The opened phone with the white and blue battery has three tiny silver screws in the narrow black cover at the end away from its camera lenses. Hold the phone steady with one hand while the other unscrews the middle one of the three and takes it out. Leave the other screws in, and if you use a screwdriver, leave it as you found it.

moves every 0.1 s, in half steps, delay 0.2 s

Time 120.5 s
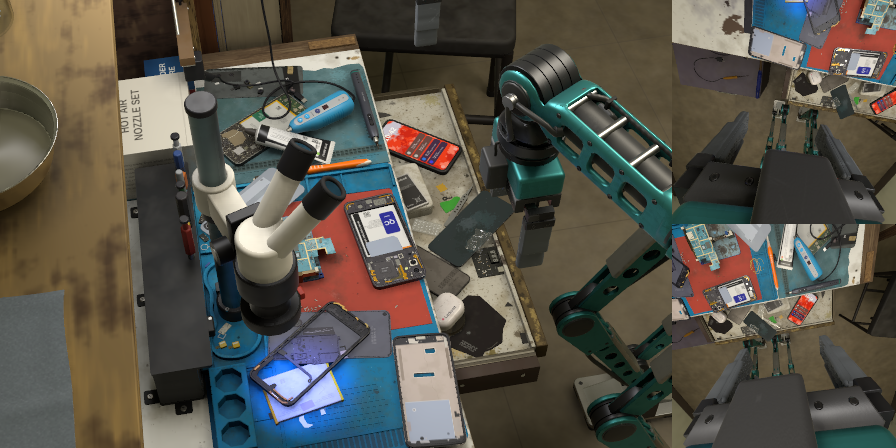C552 R520737522500600500483500598094e562693581 L543739434500600500483500599094e592696380

hold
R500504500 L500504500
R500516500e500516500 L500516500e500516500
R500532500e500534500 L500532500e500532500
R500544500e500544500 L500544500e500542500
R500552500e499546501 L500552500e499548499
R500548500e499542501 L500548500e499544499
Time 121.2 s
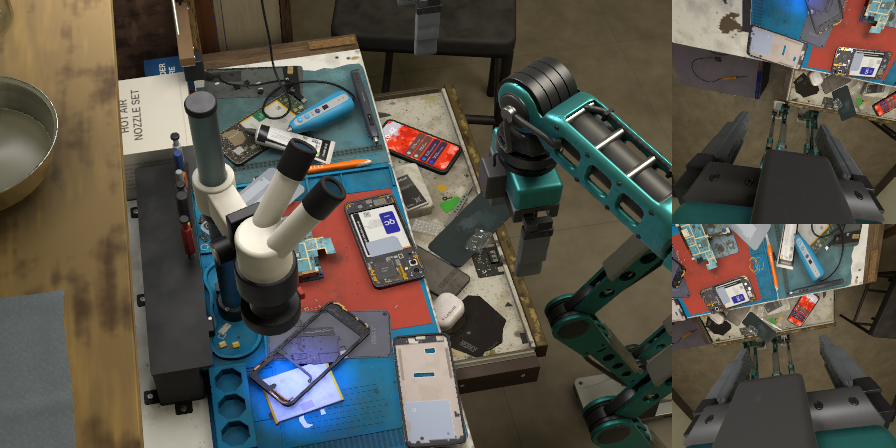C552 R520742522500600500483500599094e562697581 L543744434500600500483500599094e592700380

R500538500e500536500 L500538500e500536500
R500534500e501536499 L500534500e501536501
R500540500e500540500 L500540500e500540500
R500540500e500540500 L500540500e500540500
R500538500e500540500 L500538500e500540500
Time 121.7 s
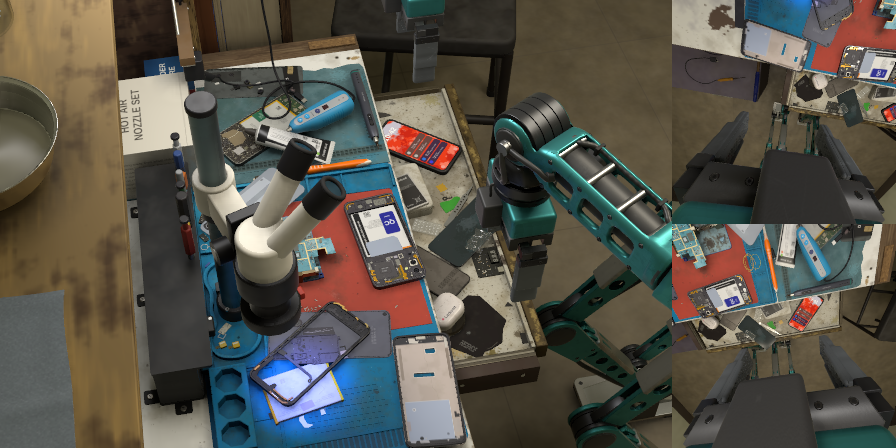C552 R520755522500600500483500599094e562711581 L543758434500600500483500599094e592713380

R500536500e500540500 L500536500e500540500
R500530500e501536499 L500530500e500534503
R500516500e501522499 L500516500e500522503
hold
hold
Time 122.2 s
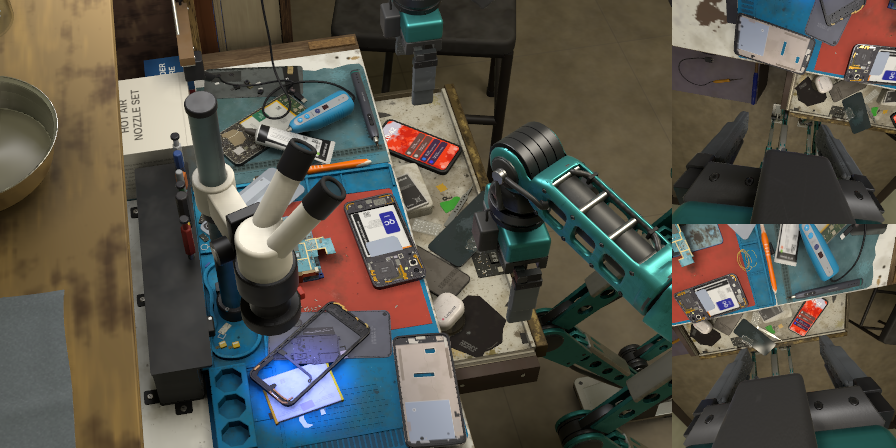C552 R520764522500600500483500598094e562720581 L543766434500600500483500599094e592723380

hold
hold
R497506503500508500500
R494510506499516501492
R491516511499526501500
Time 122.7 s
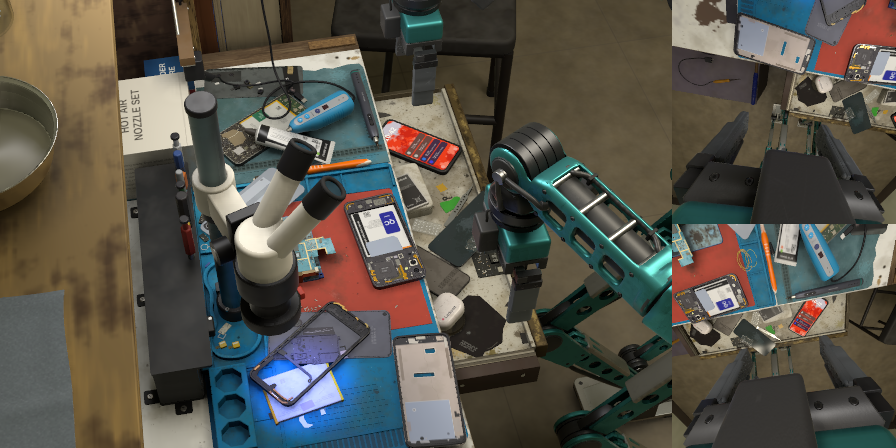C552 R520764522500600500483500599094e562720581 L543766434500600500483500599094e592723380

R490520513499534501487
R489522514497536500500
R489522514496536501495
R489520514497536503500
R489520514499536501495
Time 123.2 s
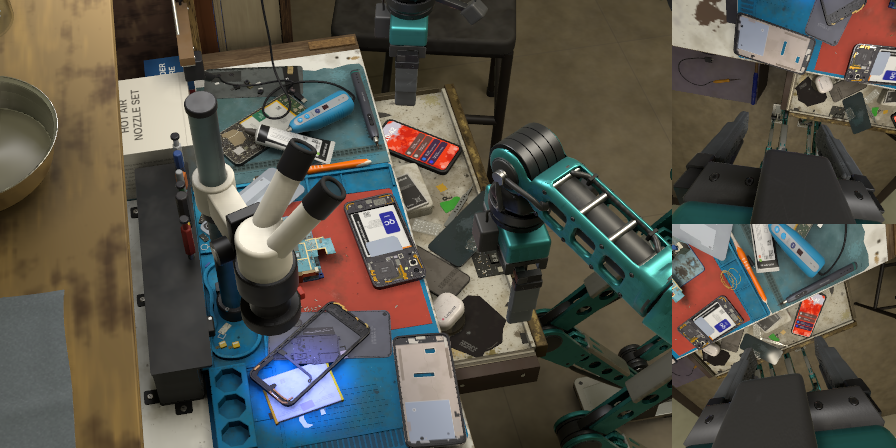C552 R517769525499600498512502599077e563722583 L543766434500600500483500599094e592723380

R489522514499536501500
R487522513499536501495
R487520513499536501500e506498506
R489520514497538503495e506500509
R489520514497538503500
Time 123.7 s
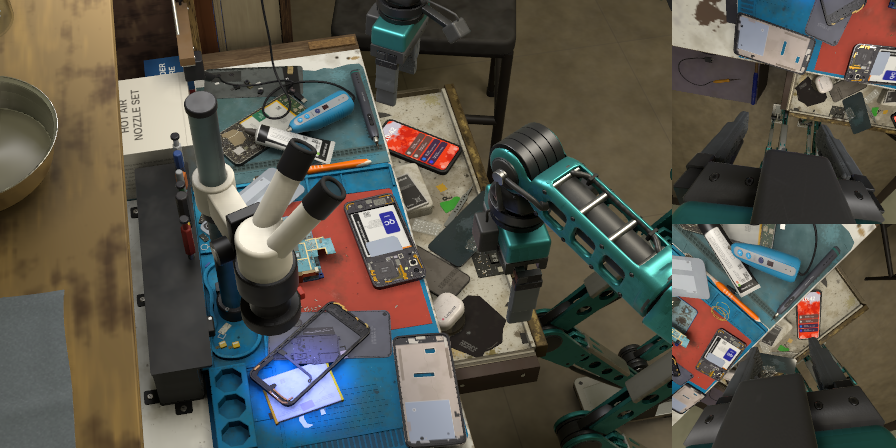C552 R514774529497600497545504589066e564725586 L543766434500600500483500599094e592723380

R489522514499536501495
R487520515499536501500
R487520515497536503495
R489522514497536503500
R489522514497536500495
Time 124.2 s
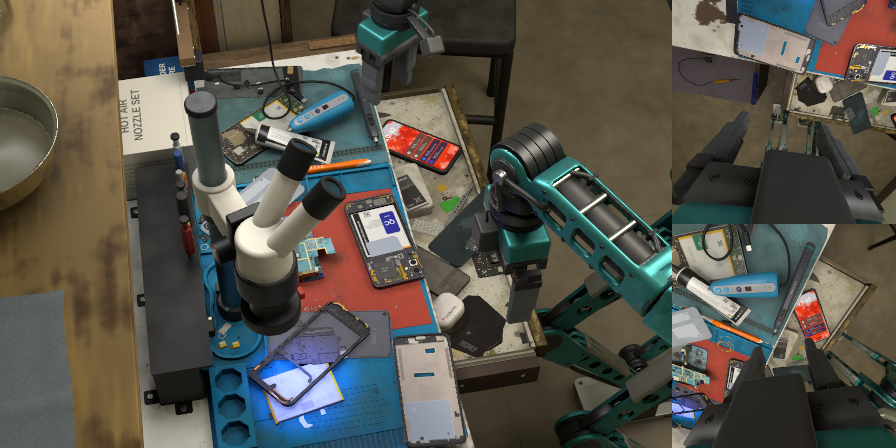C552 R510780533493600497576507565051e565727588 L543766434500600500483500599094e592723380

R489520514497536500500
R489520514499536501495
R489520514497536503500
R489520514497534503497
R490516513499528501500
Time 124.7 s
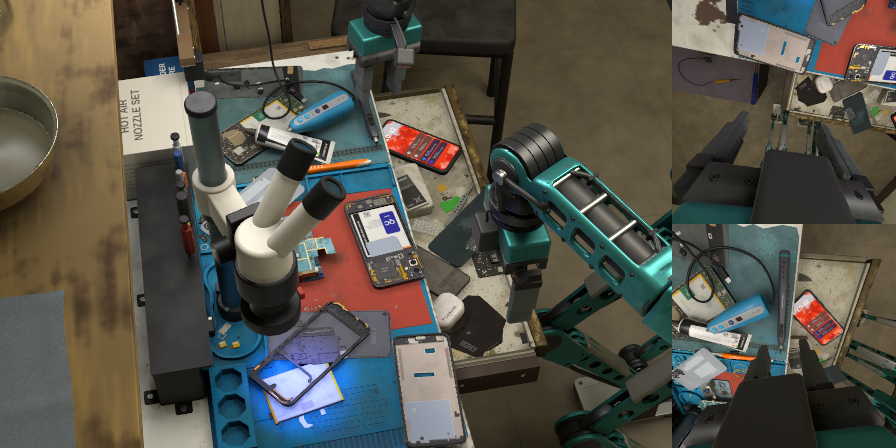C552 R507786537492600497592509538041e565729589 L543766434500600500483500599094e592723380

R493512507499520501500e501494499
R497506503500510500500e501494499
hold
R500500500500500500500
hold
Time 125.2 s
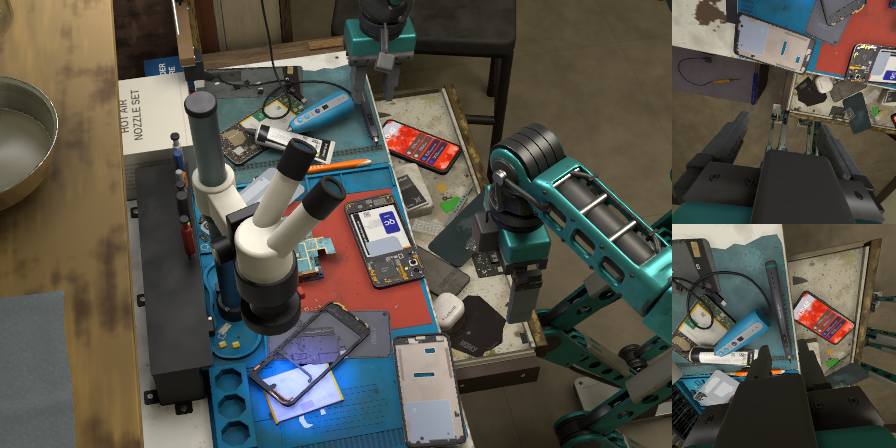C552 R505789539490599498597510520038e565729590 L543766434500600500483500599094e592723380

R500502500500500500486
R500510500
R500520503
R500524503
R499524501
R497528500
R497532500
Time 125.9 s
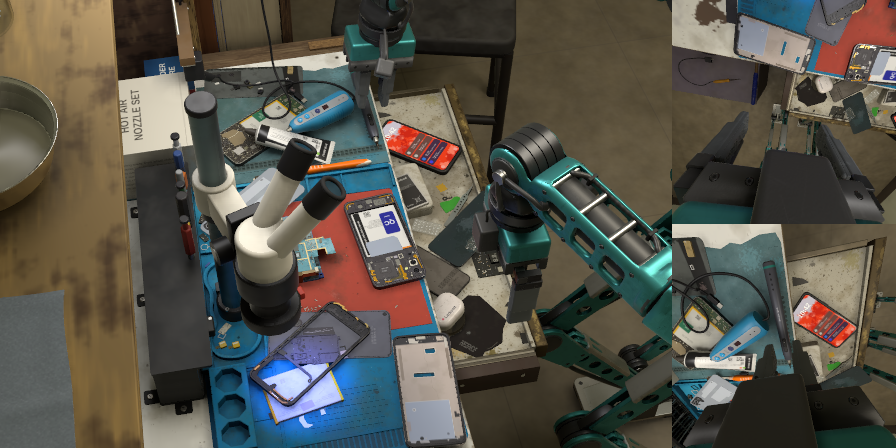C552 R505792539490599498597510520024e565731590 L543766434500600500483500599094e592723380

R497528500
R497524500
R497518500
R499514499
R500510500
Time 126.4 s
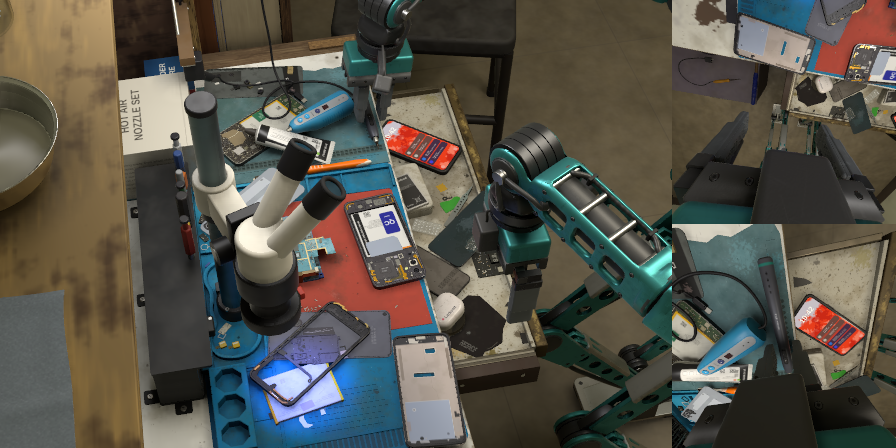C552 R505801539490599498597510520024e564734589 L543766434500600500483500599094e592723380

R500506500
hold
hold
R500500500499500501476
hold
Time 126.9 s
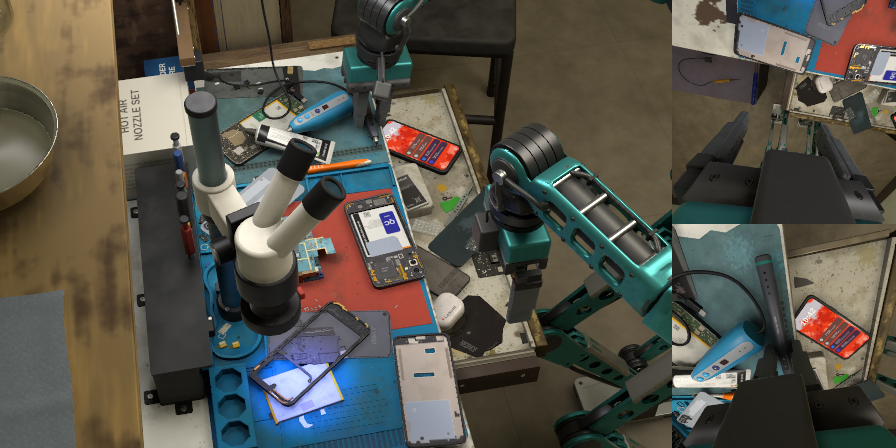C552 R505802539490599498597510520024e564734589 L543766434500600500483500599094e592723380

hold
hold
hold
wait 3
R500488500
R503478500501500501500
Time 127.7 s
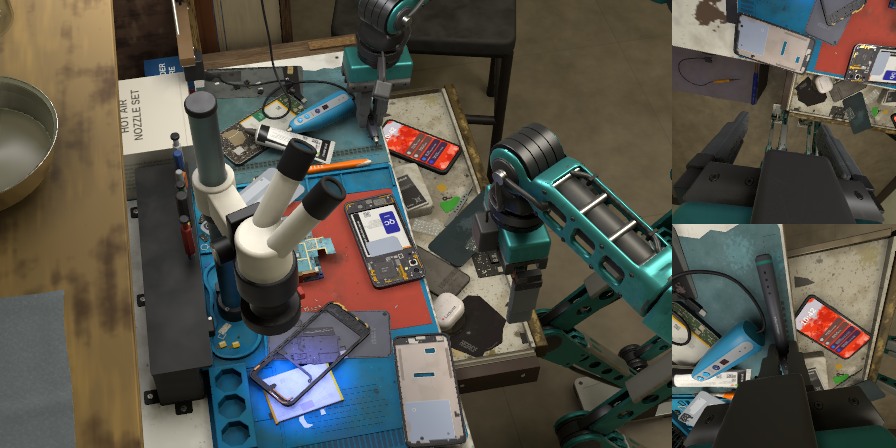C552 R504802539489599497597511520014e564735590 L543766434500600500483500599094e592723380

R509468492504496504500
R513464482507490507500
R517466466513484513500
R525474454515478519500
R527476448517474520500e493472482
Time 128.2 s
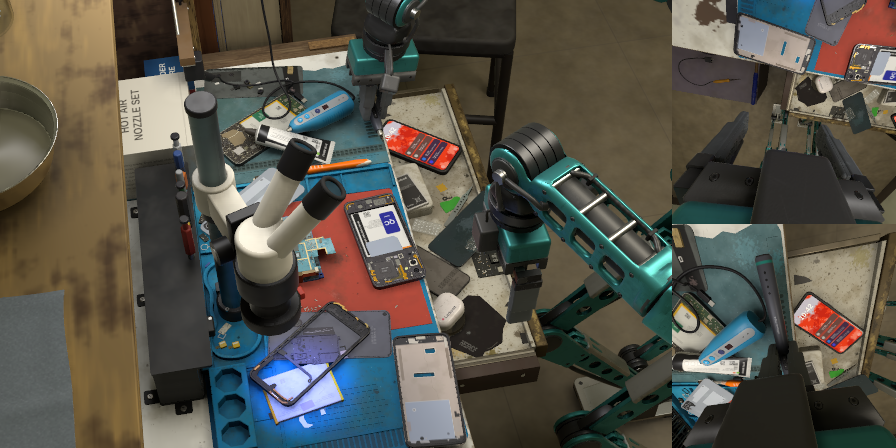C552 R507795537485599501596514525014e564731589 L543766434500600500483500599094e592723380

R527476448517474520500e490470476
R527476448518474521500e489472472
R527478448517474523500e489474469
R525482451515476521500
R523488455517476520500
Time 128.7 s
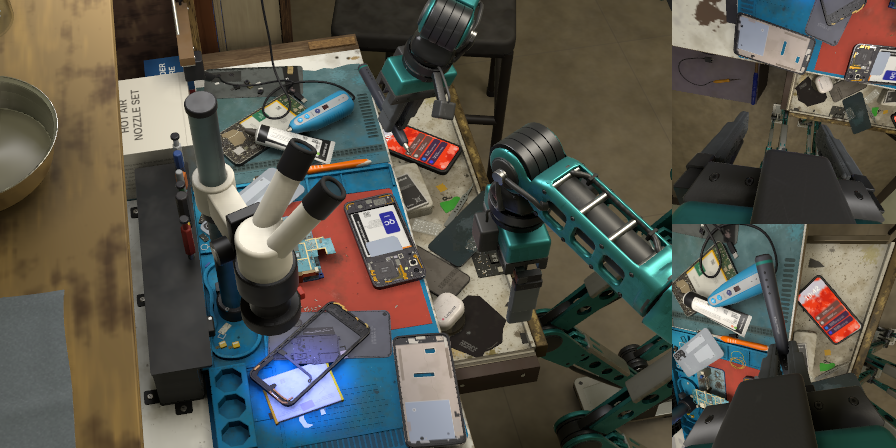C552 R513789524467594510584525548014e562725584 L543766434500600500483500599094e592723380

R520496458517474520500
R520502461517474520500
R519502462518474521500
R519502462517474523500 L500498500
R520504461515476521500 L501482496501502493500
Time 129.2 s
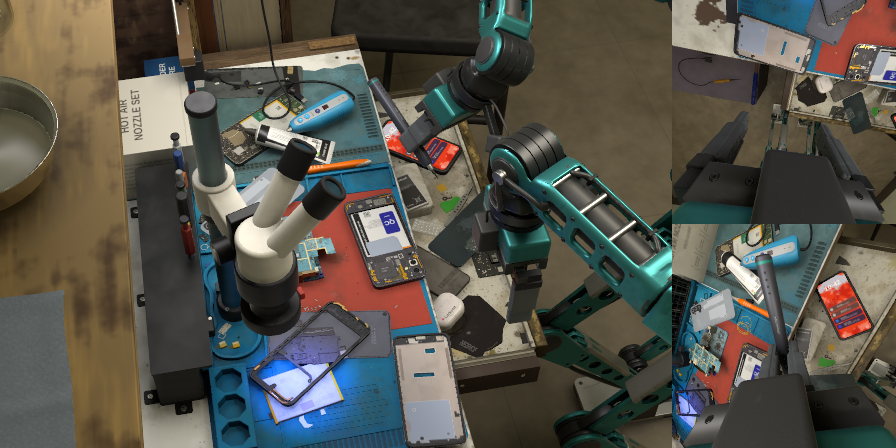C552 R519787512446583513564531571014e559720574 L543766434500600500483500599094e592723380

R520504461517476520500 L504466496503506486491
R520502461518474521500 L499458507504506482500
R519502462517474523500 L488458525504506479475e473474544
R519502462517476520500 L475472552504508482500e461464566
R519502459517476520500 L465486573504506484472e454472581
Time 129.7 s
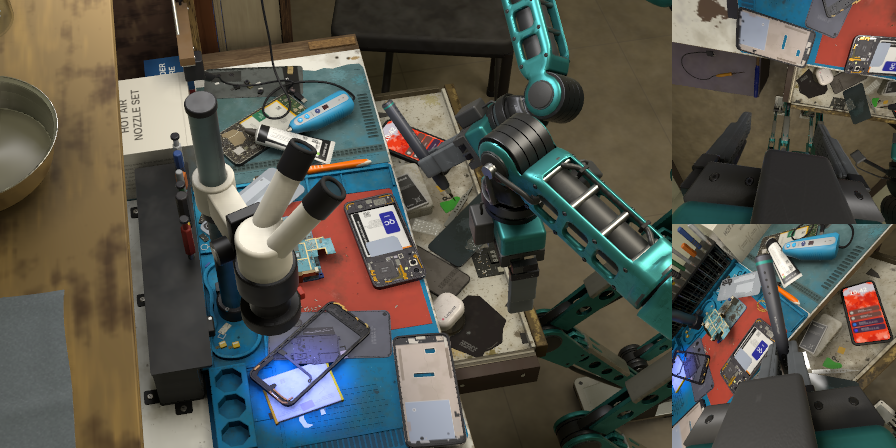C552 R525787501427567510538528588014e554718560 L543760434509600502486499599085e590721383

R520502458517474520500 L459492582503504486500e449486594
R522502459518474521500 L459494582503504486474e451500598
R522502459517474523500 L465496579504506487500e456506598
R523502458515474521500 L469500575503504489500
R523504458517476520500 L478504563
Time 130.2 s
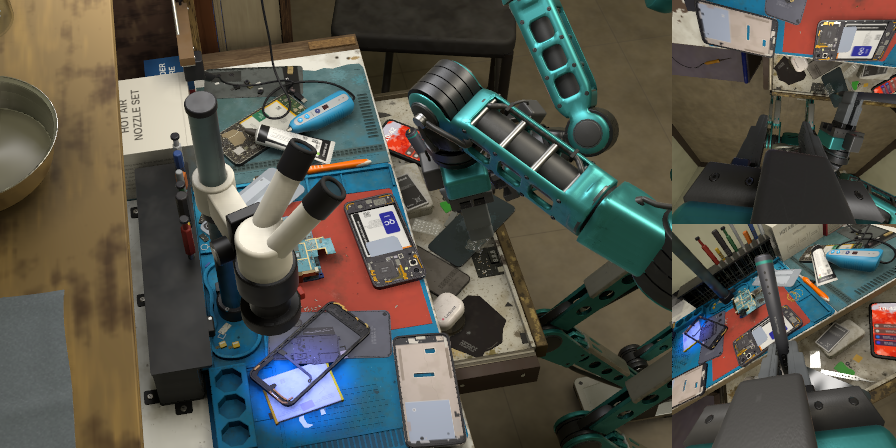C552 R530788490414550500511517598014e552717543 L534755453525597504491498600040e578716406

R522502459517476520500 L488510554
R517500466514480517500 L494514548501500501500
R512500478510486513500 L495514547
R506500489504492507500 L495512538
L497508525
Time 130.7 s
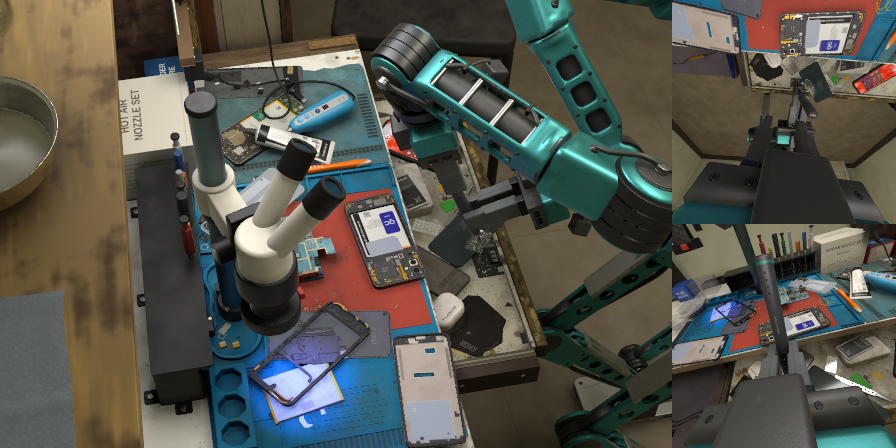C552 R536789479407534486486502599014e554718527 L529756470531595505493497600032e572719425

L498504513
R500500500
L500500500
hold
L503502500
L506518500
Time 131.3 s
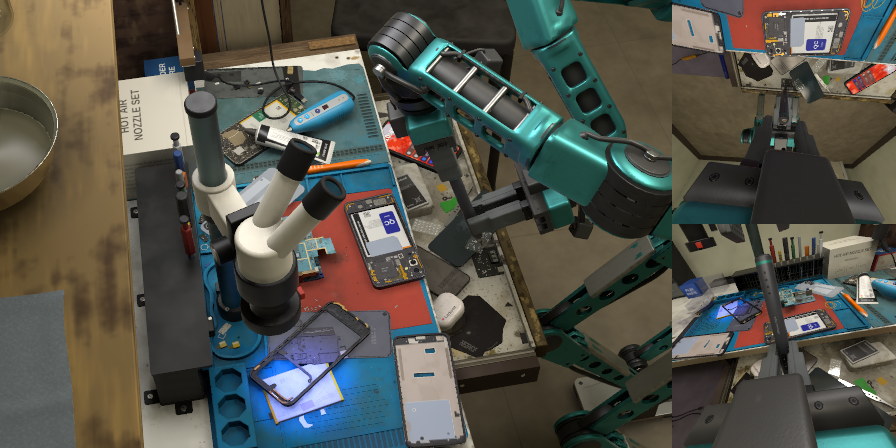C552 R537789477406531484483500598014e555718525 L529758476530595505493496600032e571720431

L510532502
L513538502e499508476
L511536500e497510480
L508528500e497506489
L506520500
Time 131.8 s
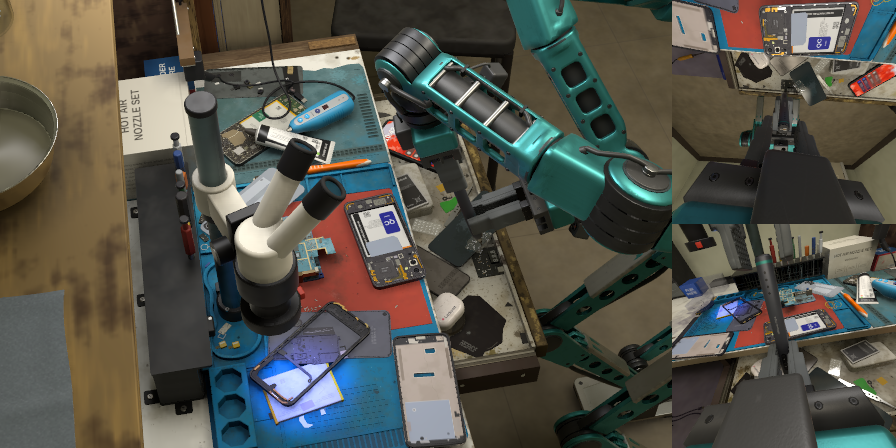C552 R537789477406531484483500598014e554718525 L531766476530595505493497600032e570722426

L504510501
hold
L500502500
L500500500500500500468
hold
L500500500
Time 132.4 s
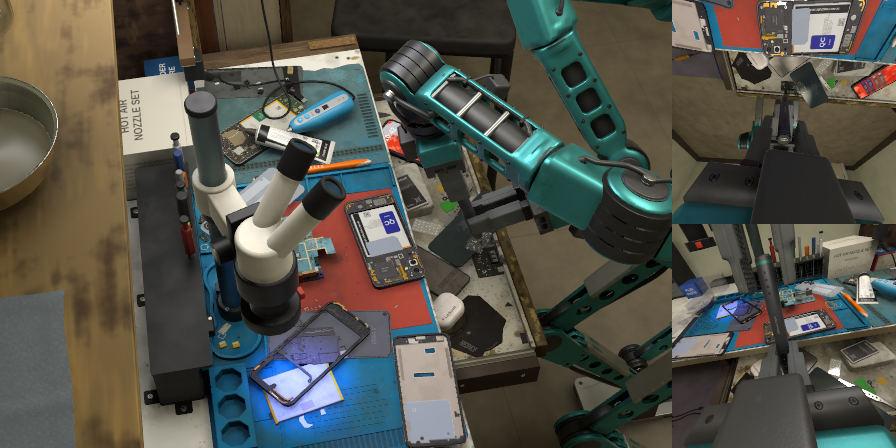C552 R537789477407531484483500598014e554718525 L532769476530595506493496600032e570723424

hold
hold
hold
R500500500500500500512
hold
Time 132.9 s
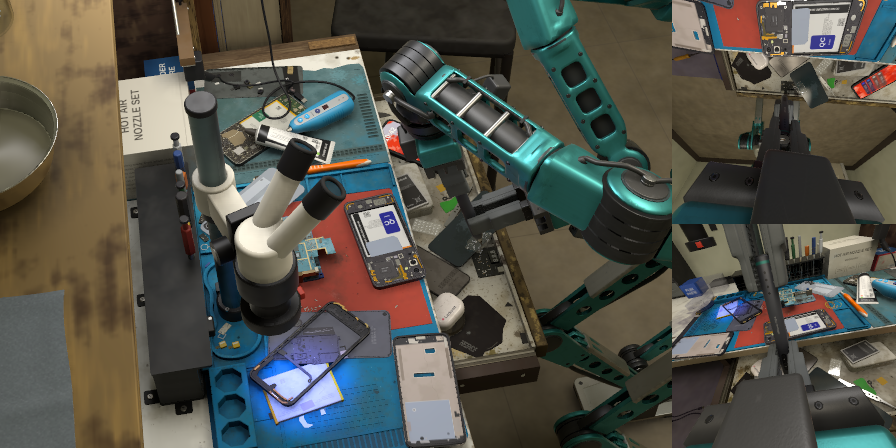C552 R537789477407531484483500598014e555718525 L532769476530595506493496600015e570723424

hold
hold
R500500500501500499500 L500500500501506499500
R497500500503500489500 L500500500513540502500
R494500500503502477500 L500500500524574505500
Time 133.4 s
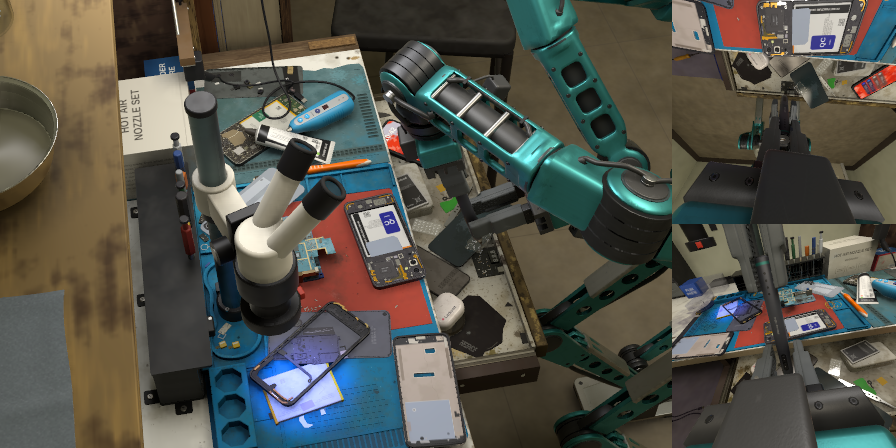C552 R537789477407532484483500598026e555718525 L532769476530595506493496600015e570723424

R494498500505500473500 L500498500528588506500
R496498499506500472500 L500498500528590506500e497508500
R496500499506500472500 L500500500530592505500
R496498499505500473500 L500500500530592505500
R496498499503500472500 L500500500530592505500
